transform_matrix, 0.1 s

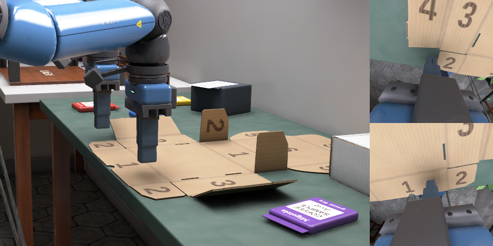R 337 -79 39, 0 0 -100, -1 -100 0, 0. L 336 199 39, -1 0 -100, -1 -100 0, 0. Base. Camera 9 -995 300, 39 90 -21, 92 -39 2
right matrix: 1.000 -0.006 0.000 0.337 -0.006 -1.000 0.000 -0.079 0.000 -0.001 -1.000 0.039; gripper: 0.000
left matrix: 1.000 -0.009 -0.006 0.336 -0.009 -1.000 0.000 0.199 -0.006 0.000 -1.000 0.039; gripper: 0.000
base: 0.000 0.000 0.000

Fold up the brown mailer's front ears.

right matrix: 1.000 -0.006 -0.001 0.336 -0.006 -1.000 0.001 -0.080 -0.001 -0.001 -1.000 0.031
left matrix: 1.000 -0.009 -0.006 0.336 -0.009 -1.000 0.000 0.198 -0.006 0.000 -1.000 0.030; gripper: 0.005
